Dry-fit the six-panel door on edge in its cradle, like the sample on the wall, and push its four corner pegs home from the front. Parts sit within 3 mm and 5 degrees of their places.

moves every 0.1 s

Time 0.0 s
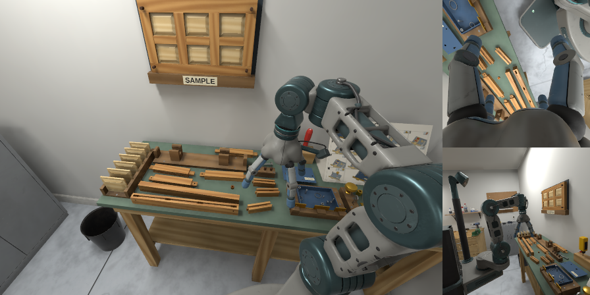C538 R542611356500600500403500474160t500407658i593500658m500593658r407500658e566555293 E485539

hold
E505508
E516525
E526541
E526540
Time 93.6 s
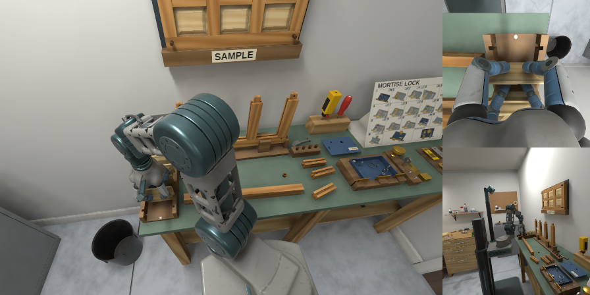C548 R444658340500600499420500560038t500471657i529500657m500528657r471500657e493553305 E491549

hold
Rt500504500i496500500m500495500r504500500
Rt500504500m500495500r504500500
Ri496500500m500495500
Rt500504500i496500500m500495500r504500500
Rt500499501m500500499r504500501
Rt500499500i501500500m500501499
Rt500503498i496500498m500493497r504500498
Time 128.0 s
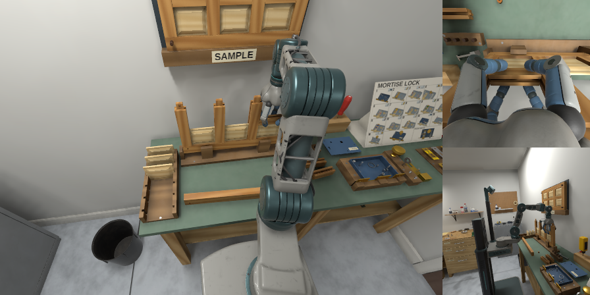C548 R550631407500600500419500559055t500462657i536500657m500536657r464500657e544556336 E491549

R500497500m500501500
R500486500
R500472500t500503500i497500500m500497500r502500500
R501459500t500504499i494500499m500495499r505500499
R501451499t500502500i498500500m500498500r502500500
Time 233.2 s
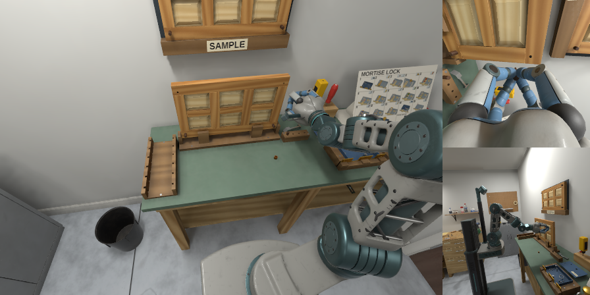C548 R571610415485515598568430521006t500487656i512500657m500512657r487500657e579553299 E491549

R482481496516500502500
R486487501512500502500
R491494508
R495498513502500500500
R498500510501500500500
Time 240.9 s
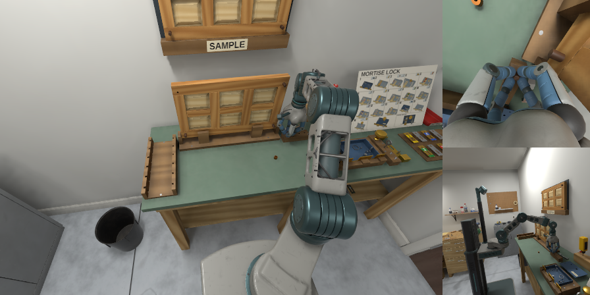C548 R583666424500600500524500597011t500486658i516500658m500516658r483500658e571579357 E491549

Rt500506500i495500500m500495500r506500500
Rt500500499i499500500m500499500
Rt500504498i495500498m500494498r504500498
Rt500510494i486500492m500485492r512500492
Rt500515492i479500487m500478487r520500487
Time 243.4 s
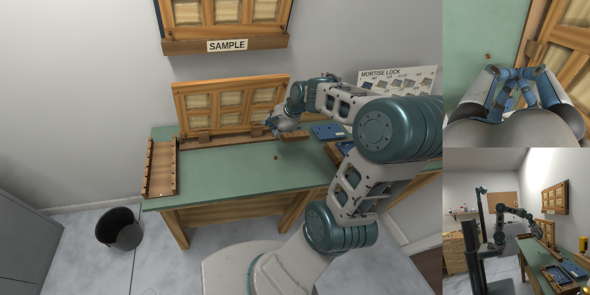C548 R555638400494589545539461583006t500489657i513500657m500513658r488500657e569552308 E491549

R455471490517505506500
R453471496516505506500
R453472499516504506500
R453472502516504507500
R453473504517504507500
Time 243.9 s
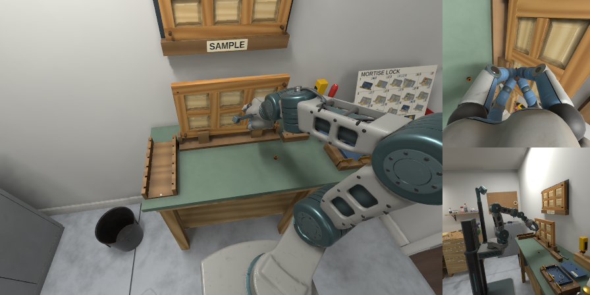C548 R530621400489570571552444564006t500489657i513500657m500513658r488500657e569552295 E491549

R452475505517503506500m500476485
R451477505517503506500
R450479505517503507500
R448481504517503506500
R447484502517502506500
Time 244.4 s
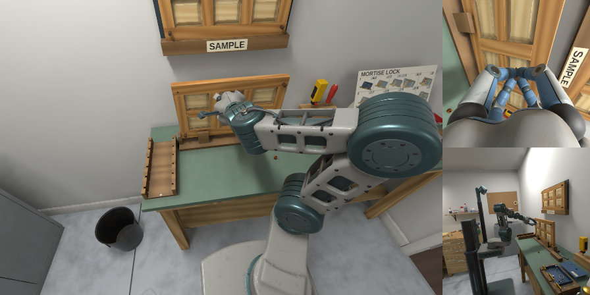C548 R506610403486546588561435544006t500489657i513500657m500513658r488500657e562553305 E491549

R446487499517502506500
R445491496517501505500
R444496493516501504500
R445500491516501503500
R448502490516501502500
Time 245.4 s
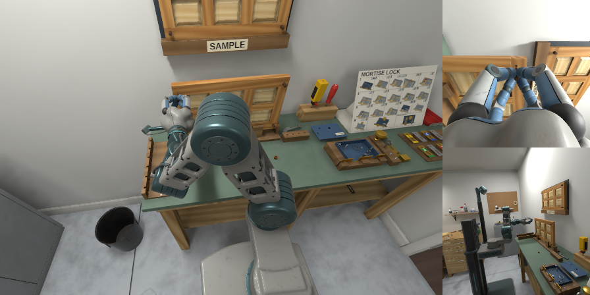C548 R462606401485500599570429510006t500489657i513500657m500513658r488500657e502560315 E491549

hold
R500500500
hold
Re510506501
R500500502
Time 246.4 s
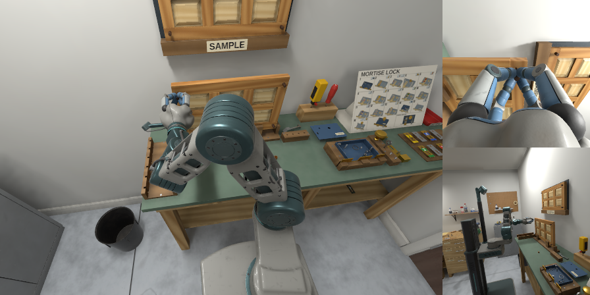C548 R461606405485500599570429510006t500489657i513500657m500513658r488500657e504562317 E491549

R499501510
R499501513
R499500514
R498500512
R499500507
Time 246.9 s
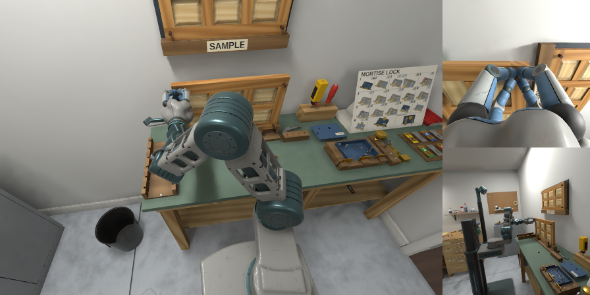C548 R461606411485500599570429510006t500489657i513500657m500513658r488500657e503563320 E491549

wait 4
Rt500513493i479500487m501476485r520500488
Rt500506497i489500495m500488494r510500495
Rt500499500i501500500m500501500r499500500
Rt500498500i502500500m500502500r498500500
Rt500496500i504500500m500504500r496500500
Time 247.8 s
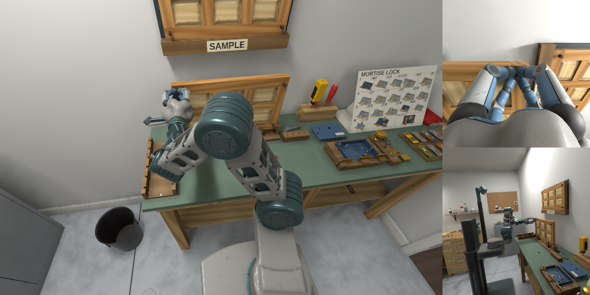C548 R461606411485500599570429511010t500486658i515500658m500516658r486500658e503563321 E491549

Rt500495499i505500499m500504499r495500499
Rt500495500m500504500r495500500
Rt500497500i502500500m500502500r498500500
Rm500501500
R501501493
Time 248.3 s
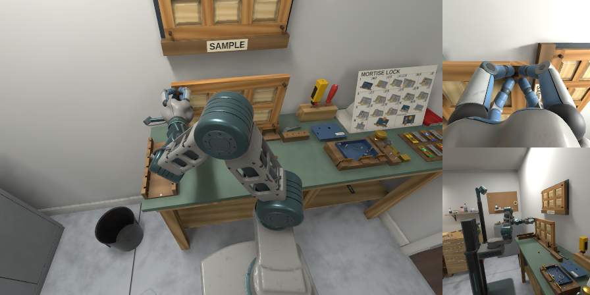C548 R461606411485500599570429511018t500482657i519500657m500519658r481500657e503563321 E491549

R503501482t500498500i501500500m500501500r498500500
R504499474498499500500t500486500i513500500m500513500r486500500
R506498473495496499500t500476500i524500500m500524500r475500500
R509498475491494499500r478500500
R511497477487492498500
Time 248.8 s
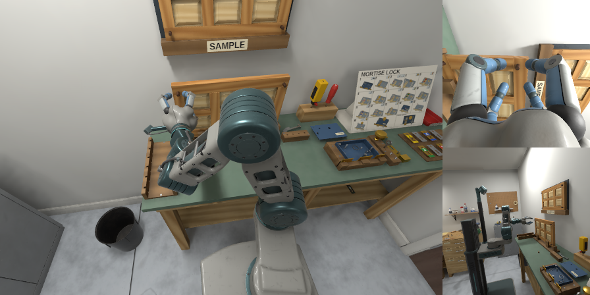C548 R463606399480507598568429520057t500461657i537500658m500537658r462500658e512557315 E491549

R512495478486490498500
R513493479485490498500
R516493481485490498500
R519493482486490498500
R522493485487491498500
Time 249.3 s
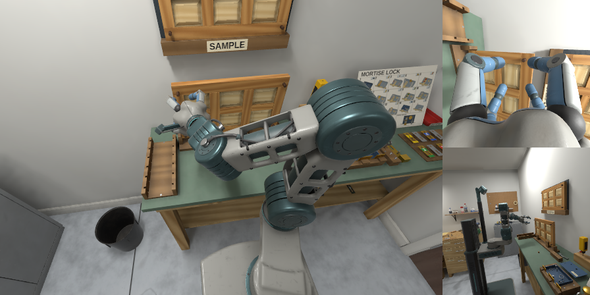C548 R472603387462534586559437551067t500457657i543500658m500543658r457500657e548552312 E491549

R524493487489492498500
R522493488491493499500
R520494490493494499500
R513496493495496499500e523502488
R506499497
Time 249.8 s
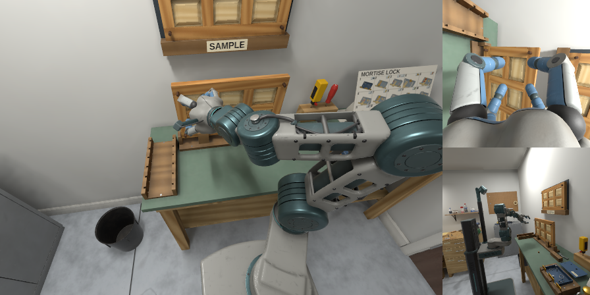C548 R481601381455546577551443564067t500457657i543500658m500543658r457500657e571555306 E491549

hold
hold
hold
R500499500
hold
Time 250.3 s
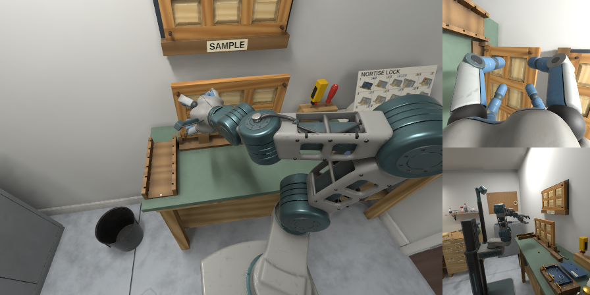C548 R481601382455546577551443564067t500457657i543500658m500543658r457500657e572554306 E491549

hold
hold
hold
hold
hold
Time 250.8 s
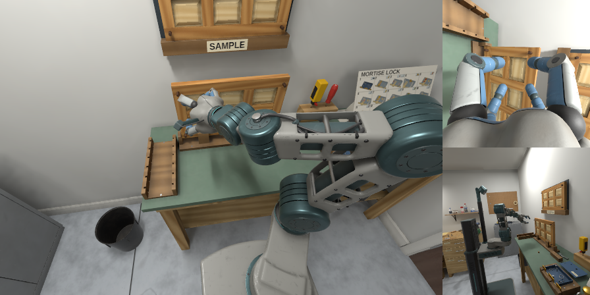C548 R481601382455546577551443564067t500457657i543500658m500543658r457500657e572554306 E491549

done
